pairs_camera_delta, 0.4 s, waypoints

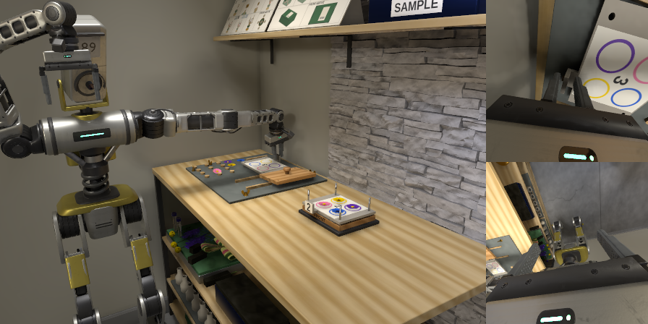R -452 -173 1029, 4 96 29, -89 17 -43, 110. L 168 -33 1850, 10 86 51, -84 34 -42, 27. Base. Camera 571, -4 -96 -29

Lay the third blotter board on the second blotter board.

R: position x=+0 y=+0 z=+0 | L: position x=+1 y=+6 z=+3 | base forward=+0 left=+0 turn_left=+0.0
